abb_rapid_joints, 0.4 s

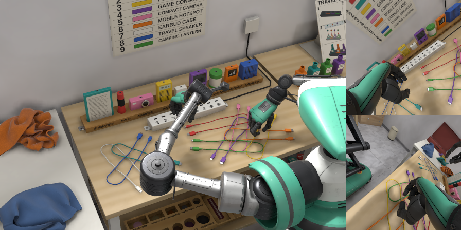R joints 99 44 -99 95 120 -58 -61, 485 -71 51, 0 -1 -100, -17 99 -1, 7, tips 18 31 106, 18 63 108, 6 44 74, -10 40 66, -21 39 60. L joints 109 60 -89 112 67 -74 55, 557 204 185, 0 1 -100, -100 0 0, 24, tips 15 -28 124, 21 -66 126, 4 -67 125, -12 -67 122, -28 -69 109. Torso joints 200. Base. Camera -553 779 1324, 67 -31 -67, -42 -91 1
T_ROB_R: MoveAbsJ [99.0,44.1,-99.2,95.0,120.0,-58.2,-60.6], vmax, fine, tool0;
T_ROB_R: g_MoveTo 7.0;
T_ROB_R: Set_thumb [17.5,31.3,106.4];
T_ROB_R: Set_index [17.9,62.8,107.5];
T_ROB_R: Set_middle [6.2,43.7,74.2];
T_ROB_R: Set_ring [-9.6,40.5,66.2];
T_ROB_R: Set_little [-20.9,39.2,59.8];
T_ROB_L: MoveAbsJ [108.6,59.8,-88.6,112.0,67.0,-74.4,54.8], vmax, fine, tool0;
T_ROB_L: g_MoveTo 23.9;
T_ROB_L: Set_thumb [15.2,-27.6,124.1];
T_ROB_L: Set_index [20.9,-66.2,125.6];
T_ROB_L: Set_middle [4.1,-66.8,124.9];
T_ROB_L: Set_ring [-12.4,-67.3,121.6];
T_ROB_L: Set_little [-27.7,-68.7,109.5];
Set_torso [200.1];
Set_base [0.0,0.0,0.0];

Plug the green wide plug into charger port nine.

T_ROB_R: MoveAbsJ [97.5,44.6,-99.6,95.8,118.8,-56.6,-60.7], vmax, fine, tool0;
T_ROB_R: g_MoveTo 7.3;
T_ROB_R: Set_thumb [17.6,30.6,106.4];
T_ROB_R: Set_index [17.9,62.9,107.5];
T_ROB_R: Set_middle [5.9,43.8,74.4];
T_ROB_R: Set_ring [-9.7,40.6,66.4];
T_ROB_R: Set_little [-20.6,39.2,59.9];
T_ROB_L: MoveAbsJ [108.7,59.8,-88.6,112.1,67.0,-74.4,54.9], vmax, fine, tool0;
T_ROB_L: g_MoveTo 24.2;
T_ROB_L: Set_thumb [15.3,-27.0,124.6];
T_ROB_L: Set_index [20.9,-66.4,125.3];
T_ROB_L: Set_middle [4.1,-66.9,124.9];
T_ROB_L: Set_ring [-12.4,-67.6,121.7];
T_ROB_L: Set_little [-27.6,-68.5,109.5];
Set_base [0.1,-0.1,0.0];
